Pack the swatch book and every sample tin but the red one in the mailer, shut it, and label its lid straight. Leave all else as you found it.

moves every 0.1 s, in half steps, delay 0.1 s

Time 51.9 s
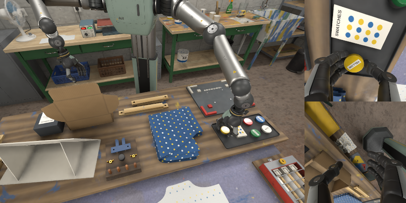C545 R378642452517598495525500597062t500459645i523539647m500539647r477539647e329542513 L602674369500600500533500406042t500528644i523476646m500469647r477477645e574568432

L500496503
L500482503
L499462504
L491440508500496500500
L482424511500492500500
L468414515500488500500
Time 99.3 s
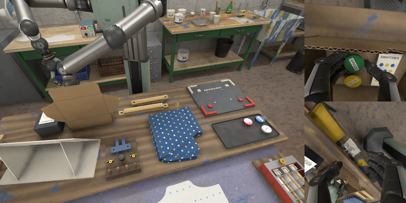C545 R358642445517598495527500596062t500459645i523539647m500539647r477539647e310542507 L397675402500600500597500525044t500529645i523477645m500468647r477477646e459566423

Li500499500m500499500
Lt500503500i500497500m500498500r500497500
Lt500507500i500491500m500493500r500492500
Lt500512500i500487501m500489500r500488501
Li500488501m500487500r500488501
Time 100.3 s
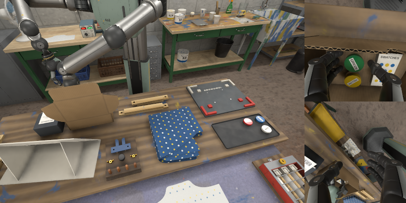C545 R358642445517598495527500596062t500459645i523539647m500539647r477539647e310542507 L397675402500600500597500525070t500541645i523462647m500453646r477462647e459566423

L503482503m500506501e493484499
L503462503i500499500m500505500
L503436503
L506416502
L523412504
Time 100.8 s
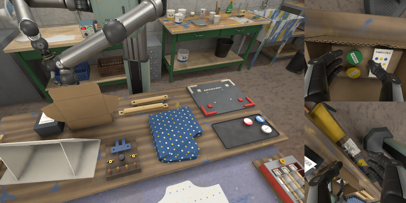C545 R358642445517598495527500596062t500459645i523539647m500539647r477539647e310542507 L397665402500600499597500525063t500541645i523461646m500460646r477462647e461560421

L546418509501502501500
L573448514
L596480518501504499500e584476462
L605496521501506499500e587482468
L605500521501506499500
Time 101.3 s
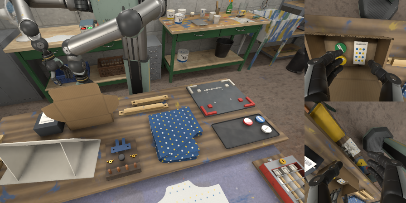C545 R358642445517598495527500596062t500459645i523539647m500539647r477539647e310542507 L412650405499600499597501523063t500541645i523461646m500460646r477462647e480548411

L602502521501506499500
L602500521501508499500
L603498519500510500500
L606500519500510500500e593490497
L610500512501510499500e597488503
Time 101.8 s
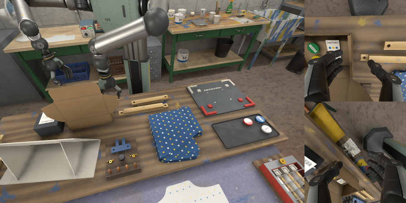C545 R358642445517598495527500596062t500459645i523539647m500539647r477539647e310542507 L443651412499600500599501514063t500541645i523461646m500460646r477462647e506546406

L609500503501512499500e596490510
L613500490500512500500e604490518
L618500476500512500500
L617500462501512499500
L616500453501512499500
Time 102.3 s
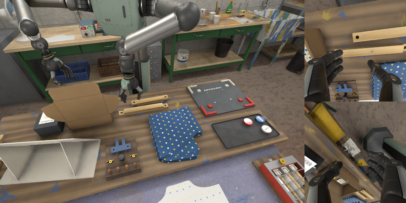C545 R358642445517598495527500596062t500459645i523539647m500539647r477539647e310542507 L474651409499600500600501503063t500541645i523461646m500460646r477462647e536543411

L616498448500512500500e593494545
L616500445499512499500e582492546
L614498446499514499500e571504547
L612498447500514500500e565520547
L613500448500512500500e555514543
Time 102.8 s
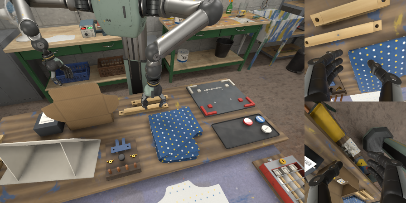C545 R358642445517598495527500596062t500459645i523539647m500539647r477539647e310542507 L502651396499600500600501492063t500541645i523461646m500460646r477462647e561543424

L614500446499512499500
L613500445499512499500
L612498447499512499500
L614498446499514499500
L613498448499514499500
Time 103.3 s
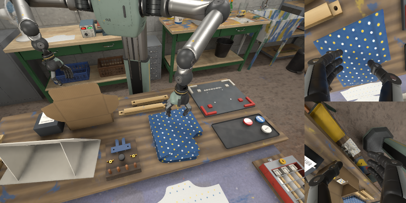C545 R358642445517598495527500596062t500459645i523539647m500539647r477539647e310542507 L537651380499600500598501479063t500541645i523461646m500460646r477462647e573546435

L612498449499512499500
L609498450499512499500
L601500453499512499500
L587498459499510499500e476516476
L566498468499508499500e475518477
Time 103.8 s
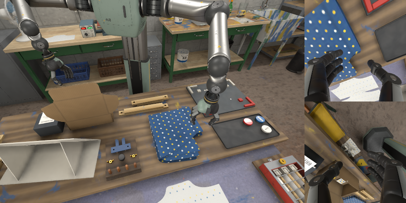C545 R358642445517598495527500596062t500459645i523539647m500539647r477539647e310542507 L565651368499600500595501469063t500541645i523461646m500460646r477462647e573547434

L541500481499506499500
L521496492
hold
hold
hold
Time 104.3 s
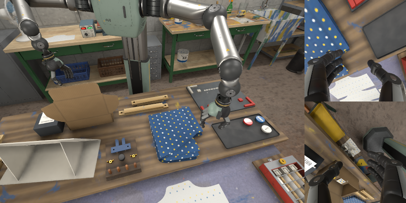C545 R358642445517598495527500596062t500459645i523539647m500539647r477539647e310542507 L575651362499600500594501465063t500541645i523461646m500460646r477462647e569549431

hold
hold
L497498503
L495498503
hold
hold
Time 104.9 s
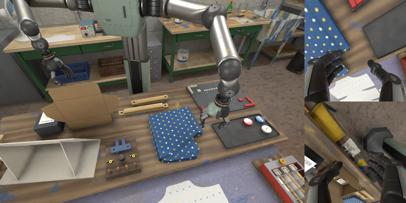C545 R358642445517598495527500596062t500459645i523539647m500539647r477539647e310542507 L575651362499600500594501465063t500541645i523461646m500460646r477462647e569549431

hold
B499504500
B495512500
B491522500
B487532500
B484541500
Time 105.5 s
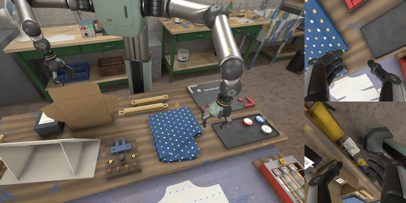C545 R362642446517598495527500596062t500459645i523539647m500539647r477539647e315542508 L579651363500600500594500465063t500541645i523461646m500460646r477462647e575549432

B482548500
B480553500
B478557500
B476560500
B476562500
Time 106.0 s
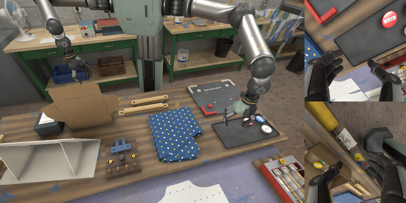C545 R392642448517598495527500596062t500459645i523539647m500539647r477539647e344542511 L609651366499600500594500465063t500541645i523461646m500460646r477462647e604549434

B476561501
B477559501
B479553500
B482547500
B484540500
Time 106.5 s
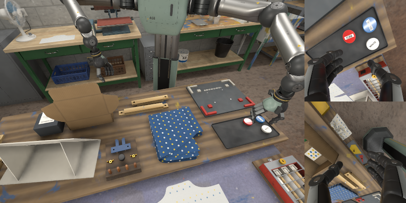C545 R428641452516599495527501596062t500459645i523539647m500539647r477539647e379542514 L645652369499600500594501465063t500541645i523461646m500460646r477462647e638549438

B487532500
B491523500
B495514500
hold
hold
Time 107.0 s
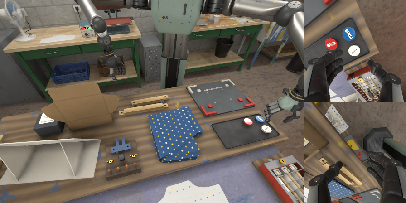C545 R445641454517598495527501596062t500459645i523539647m500539647r477539647e396542516 L661652371499600500594501465063t500541645i523461646m500460646r477462647e655549439

hold
hold
hold
hold
hold
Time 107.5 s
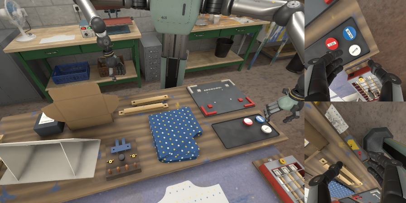C545 R444642454517598495527500596062t500459645i523539647m500539647r477539647e396542516 L660651371500600500594500465063t500541645i523461646m500460646r477462647e655549439

hold
hold
hold
L497516503
L497538503
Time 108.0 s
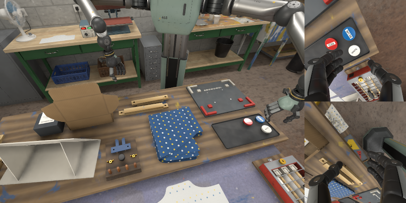C545 R444642453517598495527500596062t500459645i523539647m500539647r477539647e396542516 L661651371499600500594501465063t500541645i523461646m500460646r477462647e655549439

L496558502
L494568500
L494564500499502499500
L496552502
L497542503
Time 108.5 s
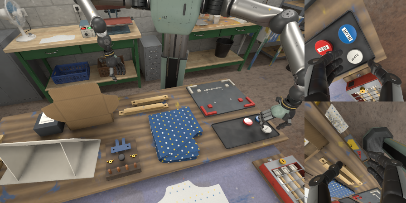C545 R444642453517598495527500596062t500459645i523539647m500539647r477539647e396542516 L660667371500600500593500464063t500541645i523461646m500460646r477462647e651557436

L500532503
L500516503
L499504501
hold
hold
L500498503t500498500i500502500m500502500r500502500
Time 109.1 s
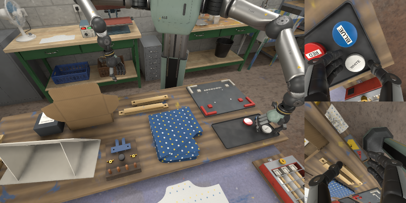C545 R444642454517598495527500596062t500459645i523539647m500539647r477539647e396542516 L660674371500600500593500464063t500541645i523461646m500460646r477462647e648562434

Lt500495500i500505500m500505500r500505500
Lt500491500i500509500m500508500r500509500
Lt500489500i500511500m500511500r500511500
Lt500488500i500512500m500512500r500512500
Lt500488500i500512500m500512500r500511500
Lt500501500i500505500m500499500r500505500
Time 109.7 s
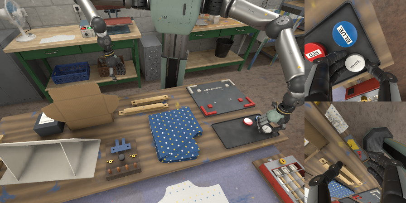C545 R444642454517598495527500596062t500459645i523539647m500539647r477539647e396542516 L660674371500600500593500464044t500532645i523471646m500470647r477472647e649562434

Li500504500r500504499
Lt500495499i500500499m500504499r500501500
Lt500488497i500503499m500507499r500503499
Lt500483496i500505499m500509499r500505499
Lm500510498r500506498
Li500506499
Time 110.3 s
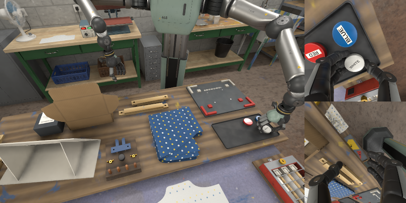C545 R444642454517598495527500596062t500459645i523539647m500539647r477539647e396542516 L660674371500600500593500464043t500529645i523478646m500469647r477479646e649562434

Lm500511498
hold
hold
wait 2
L500496503
L500480503
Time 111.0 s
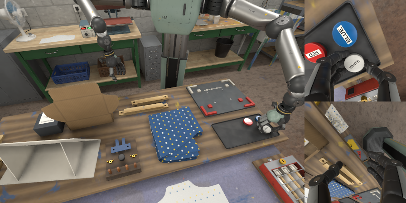C545 R444642454517598495527500596062t500459645i523539647m500539647r477539647e396542516 L660674371500600500593500464042t500528645i523478646m500469647r477480646e649562434

L497460503
L488438505500498500500
L478420510500496500500
L467408513500494500500
L450408517501492499500e518454516
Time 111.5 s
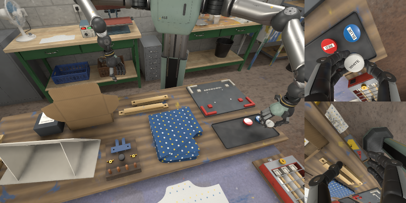C545 R444642454517598495527500596062t500459645i523539647m500539647r477539647e396542516 L656660372500600499594500466042t500528645i523478646m500469647r477480646e654555438

L425424524501490499500e511462512
L404444530501488501500
L390470533501488501500
L379488537501488501500
L378498538501486501500
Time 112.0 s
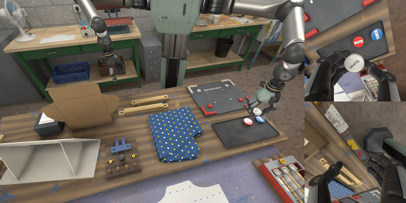C545 R444642454517598495527500596062t500459645i523539647m500539647r477539647e396542516 L632645378500600499597499476042t500528645i523478646m500469647r477480646e658547442

L375500539500486500500e464498468
L375500539500486500500e457494461
L378498538501486501500e449494458
L376498540501488501500
L378500538501488501500e432492453
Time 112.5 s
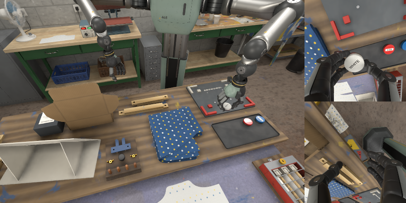C545 R444642454517598495527500596062t500459645i523539647m500539647r477539647e396542516 L601645387501600500599499488042t500528645i523478646m500469647r477480646e649546434

L375498539501486501500e422488452
L376496537500486500500e415494454
L378498538500486500500e410502457
L379498537500486503500e404494463
L375500539500486503500e390486467
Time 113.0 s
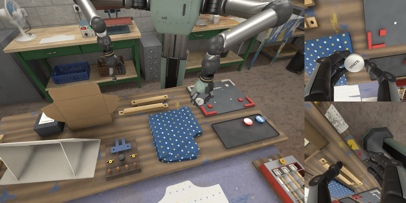C545 R444642454517598495527500596062t500459645i523539647m500539647r477539647e396542516 L563645397501600500600499502042t500528645i523478646m500469647r477480646e628544422

L380500538500486500500e389494474
L379498540500486500500e386508481
L380498538501488501500e389500490
L379498537500488503500i500506497r500504499e380490500
L383498535499488501500e380502509
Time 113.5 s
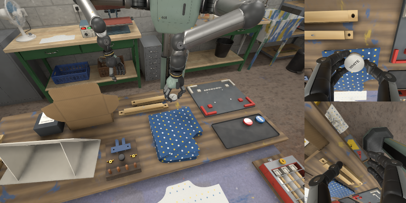C545 R444642454517598495527500596062t500459645i523539647m500539647r477539647e396542516 L528645407501600501599499515042t500528645i523478646m500469647r477480646e597543415

L392498535499488501500e395510513
L407498532499488501500
L432498522500492500500
L458498514501496501500
L483498507
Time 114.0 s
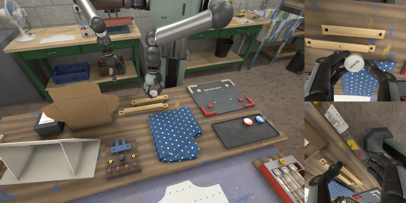C545 R444642454517598495527500596062t500459645i523539647m500539647r477539647e396542516 L502645414501600500597499524042t500528645i523479645m500469647r477480646e570544418

L499498504
L503498503499500501500
hold
hold
B502495500
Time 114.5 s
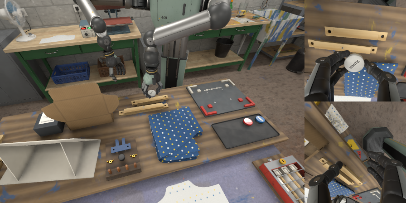C545 R444642454517598495527500596062t500459645i523539647m500539647r477539647e396542516 L501645414500600500597500525042t500528645i523479645m500469647r477480646e568545419

B505487500
B508478501
B512469501
B515460501
B518454501
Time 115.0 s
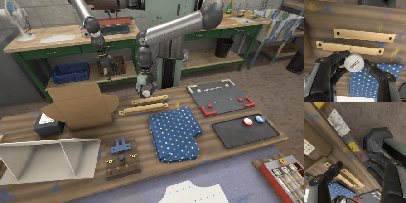C545 R433641452517598495527501596062t500459645i523539647m500539647r477539647e387542514 L490645413500600500597500525042t500528645i523479645m500469647r477480646e559545418

B519450501
L501498501 B520446500
B522442501
B522442501
B522441501
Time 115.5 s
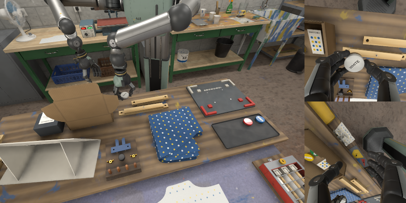C545 R401642449517598495526500597062t500459645i523539647m500539647r477539647e356542511 L458645410500600500597500525042t500528645i523479645m500469647r477480646e529545415

B521444501
B521447501
B519452501
B516458501
B513464501
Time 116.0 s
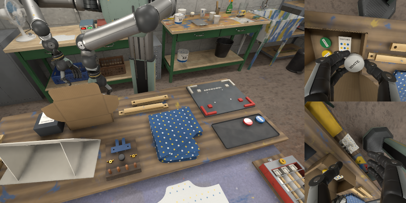C545 R372642446517598495526500597062t500459645i523539647m500539647r477539647e324542507 L429645407501600500597499526042t500528645i523479645m500469647r477480646e498545412

B510472500
B507482500
B504490500
hold
hold
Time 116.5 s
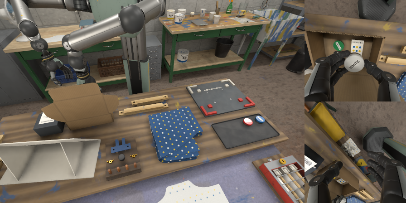C545 R358642444517598495526500597062t500459645i523539647m500539647r477539647e310542506 L415645405500600500597500526042t500528645i523479645m500469647r477480646e484545410

hold
hold
hold
hold
hold
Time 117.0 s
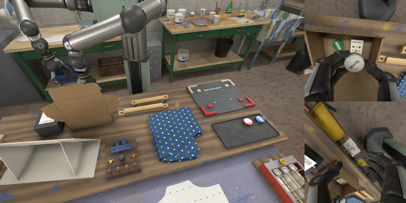C545 R358642444517598495526500597062t500459645i523539647m500539647r477539647e310542506 L416645405500600500597500526042t500528645i523479645m500469647r477480646e483545411

Li500505499
hold
hold
L504504496
L509514484497500500500
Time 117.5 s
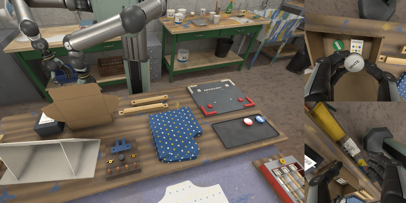C545 R358642444517598495526500597062t500459645i523539647m500539647r477539647e310542506 L416645405500600500597500526042t500528645i523478645m500469647r477480646e483545411

L515530471494500500500
L519542461493502499500
L517556469493502499500
L512568481
L504568493
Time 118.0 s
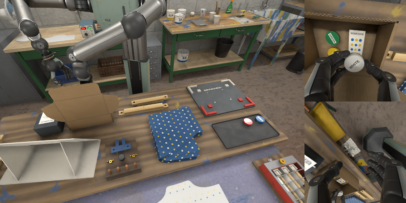C545 R358642444517598495526500597062t500459645i523539647m500539647r477539647e310542506 L419657397501600495597500525042t500528645i523478645m500469647r477480646e484550410

L501558499
L503546503
L503532503e489516506
L503516503
L503504500
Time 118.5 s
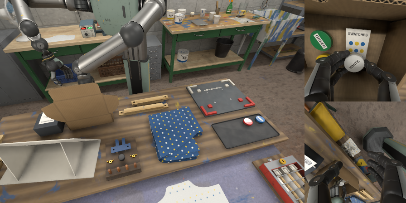C545 R358642444517598495526500597062t500459645i523539647m500539647r477539647e310542506 L419671397501600495597500525042t500528645i523478645m500469647r477480646e481560412

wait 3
Lt500488497
Lt500494499i500502500m500505500r500502500
Lt500501500i500500501m500500501r500499500
Li500499500m500499500
hold
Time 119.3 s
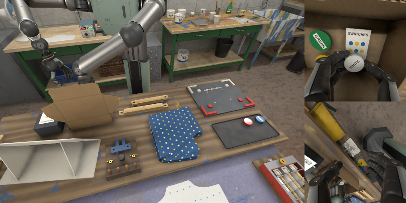C545 R358642444517598495526500597062t500459645i523539647m500539647r477539647e310542506 L419671396501600495597500525043t500529645i523478646m500468647r477479646e481560412

Lt500501500i500498500m500499500r500499500
Lt500501500i500498500m500498500r500498500
Lt500505500i500492501m500495500r500493500
Lt500509500i500485501m500492500r500484500
Lt500510499i500480500m500491499r500483500
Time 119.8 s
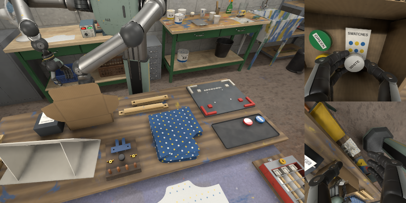C545 R358642444517598495526500597062t500459645i523539647m500539647r477539647e310542506 L419671396501600495597500525048t500531645i523476645m500466647r477476646e481560412

Li500480500m500494499r500489500
Li500493500m500498499
Lt500501500i500501501m500501500
Lm500502500
Lm500503500
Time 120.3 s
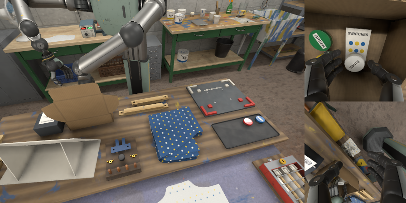C545 R358642444517598495526500597062t500459645i523539647m500539647r477539647e310542506 L419671396501600495597500525065t500541644i523458646m500458646r477462646e481560412

L503486503i500502500m500502500
L501468501
L504442501
L506416505
L524416518
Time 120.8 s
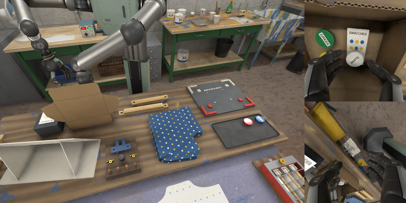C545 R358642444517598495526500597062t500459645i523539647m500539647r477539647e310542506 L419667396501600495597500525062t500541645i523461647m500461646r477462646e482556411

L553438536e553456488
L578464548501496499500
L591486551501492499500
L598498547503490500500
L603500541503486500500
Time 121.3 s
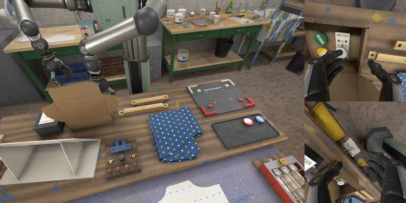C545 R358642445517598495526500597062t500459645i523539647m500539647r477539647e310542506 L432650405501600495596500527062t500540645i523461647m500461646r477461646e499546407

L606500528503480500500e589496502
L613500517501478499500
L616498499503478500500
L619500477503476500500
L621500460503474500500e611498534
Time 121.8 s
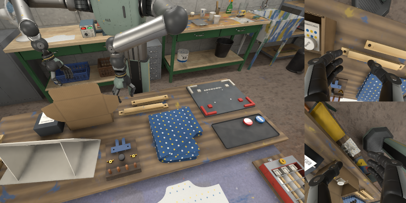C545 R358642444517598495526500597062t500459645i523539647m500539647r477539647e310542506 L464650412502600497590500544062t500540645i523461647m500461646r477461646e528546409

L622500450503474500500e607494542
L617498446501476499500e592498544
L619498445501476499500e582498546
L619498445500476500500e577498549
L619498445500476500500
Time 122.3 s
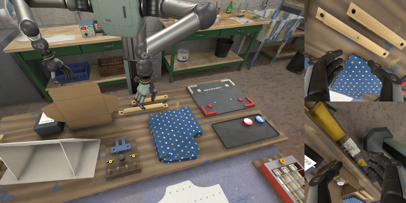C545 R359642444517598495526500597062t500459645i523539647m500539647r477539647e310542506 L493651401502600499578499563062t500540645i523461647m500461646r477461646e557545422

L620500446501476499500
L619498445503476500500
L619498445501474499500
L617498446500474500500e520498520
L616498445500476500500
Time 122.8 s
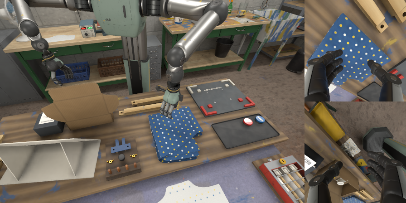C545 R359642444517598495526500597062t500459645i523539647m500539647r477539647e310542506 L530650384502600502559497581062t500540645i523461647m500461646r477461646e571546434

L616496445501476499500
L610498451501476499500
L596498455500480500500
L577498464499484499500
L552496477500488497500
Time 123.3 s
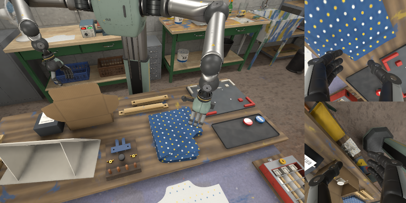C545 R359642444517598495526500597062t500459645i523539647m500539647r477539647e310542506 L561650370501600504540496592062t500540645i523461647m500461646r477461646e571547434

L529496488
hold
hold
hold
hold
